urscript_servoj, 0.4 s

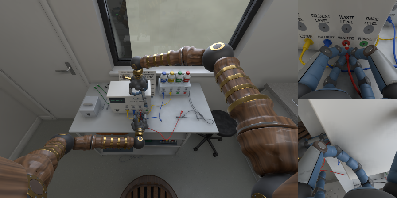R joints 8 93 -114 77 99 -66 129, 729 76 1054, 2 2 -100, 46 -89 -1, 0, tips 0 -8 154, 143 0 159, 0 7 154, -116 0 177. L joints 46 46 -132 99 -40 -77 -114, 656 70 873, 94 1 -33, 25 -66 70, 7, tips 0 14 177, 14 -2 178, 0 -13 177, -13 0 178. Torso joints 502. Base. Head 0 50. Camera 112 1 1742, 64 0 -77, 0 -100 0
servoj([0.1404, 1.6281, -1.9868, 1.3393, 1.7233, -1.1524, 2.2549]) # right
rq_move(255) # right
set_thumb([0.000, -0.008, 0.154]) # right
set_index([0.143, 0.000, 0.159]) # right
set_middle([0.000, 0.007, 0.154]) # right
set_ring([-0.116, 0.000, 0.177]) # right
servoj([0.7947, 0.7960, -2.2978, 1.7277, -0.6922, -1.3388, -1.9862]) # left
rq_move(246) # left
set_thumb([0.000, 0.014, 0.177]) # left
set_index([0.014, -0.002, 0.178]) # left
set_middle([0.000, -0.013, 0.177]) # left
set_ring([-0.013, 0.000, 0.178]) # left
set_torso([0.502])
set_base([0.000, 0.000, 0.0000])
set_head([0.0014, 0.8743])

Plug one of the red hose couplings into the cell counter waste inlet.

servoj([0.1374, 1.6294, -1.9801, 1.3345, 1.7370, -1.1829, 2.2470]) # right
set_thumb([0.000, -0.010, 0.159]) # right
set_index([0.135, 0.000, 0.165]) # right
set_middle([0.000, 0.008, 0.158]) # right
servoj([0.7966, 0.7958, -2.3024, 1.7341, -0.6933, -1.3443, -1.9874]) # left
rq_move(255) # left
set_thumb([0.000, -0.008, 0.163]) # left
set_index([-0.020, 0.000, 0.154]) # left
set_middle([0.000, 0.019, 0.154]) # left
set_ring([0.021, 0.000, 0.153]) # left
set_base([0.000, 0.000, -0.0001])
